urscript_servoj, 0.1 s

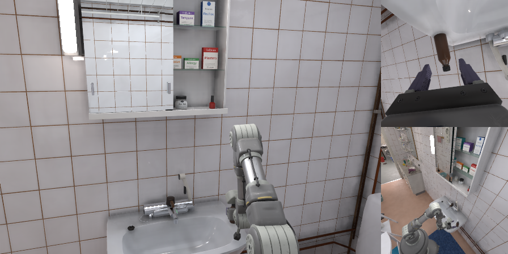R joints 56 49 -6 135 0 -69 6, 275 -460 96, 43 -81 -40, 89 46 1, 68. Torso joints 145. Camera -65 647 784, 46 -86 -24, -88 -47 2
servoj([0.9737, 0.8513, -0.1073, 2.3485, 0.0076, -1.2112, 0.0986])
rq_move(70)
set_torso([0.145])

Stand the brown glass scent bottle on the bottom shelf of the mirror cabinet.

servoj([0.9778, 0.9552, -0.1023, 2.3278, 0.0221, -1.4052, 0.1057])
